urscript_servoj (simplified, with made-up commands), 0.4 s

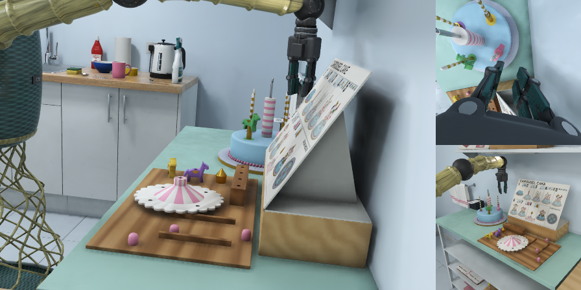R joints 113 7 44 38 -41 -83 -39, 1026 -113 1094, 3 4 -100, 85 -53 0, 29. Torso joints 610. Base. Camera 852 -1409 1244, -4 97 -25, 100 6 8
servoj([1.9719, 0.1202, 0.7740, 0.6616, -0.7151, -1.4509, -0.6806])
rq_move(189)
set_torso([0.610])
set_base([0.000, 0.000, 0.0000])

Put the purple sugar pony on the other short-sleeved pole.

servoj([2.0162, 0.2618, 0.8021, 0.8545, -0.7373, -1.3663, -0.9630])
set_base([0.000, 0.000, 0.0002])
